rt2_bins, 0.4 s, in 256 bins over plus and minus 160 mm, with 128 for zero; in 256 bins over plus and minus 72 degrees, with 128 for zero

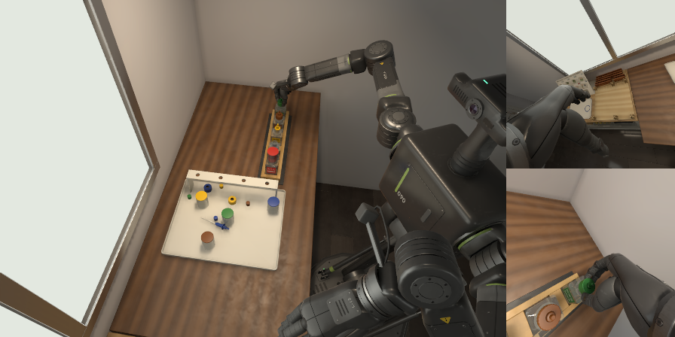R 161 -763 126, 0 3 -100, 10 -99 -3, 25, tips 14 26 124, 24 66 126, 6 66 125, -10 41 57, -22 41 52. L 477 234 561, 0 0 -100, -100 0 0, 96, tips 15 12 123, 21 -106 124, 4 -106 125, -13 -107 122, -28 -104 102. Base. Camera 618 339 1154, -17 -59 -79, -96 28 0

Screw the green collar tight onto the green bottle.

0 128 128 128 126 129 50 228 129 128 128 128 128 128 128 128 128 128 129 127 128 129 127 129 128 128 128 128 128 0 128 128 128 128 128 128 128 128 128 128 128 128 128 128 128 128 128 128
